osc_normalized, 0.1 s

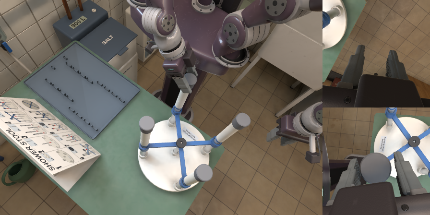R 246 147 405, -15 52 -84, 96 28 1, 54. L 191 477 334, 0 0 -100, -38 93 0, 36. Base. Camera 617 243 968, -39 -18 -90, -60 79 10

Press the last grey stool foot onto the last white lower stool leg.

[-0.001, -0.001, 0.032, 0.000, 0.000, 0.000, -0.15, 0.000, 0.000, 0.000, 0.000, 0.000, 0.000, 0.23, 0.000, 0.000, 0.000]
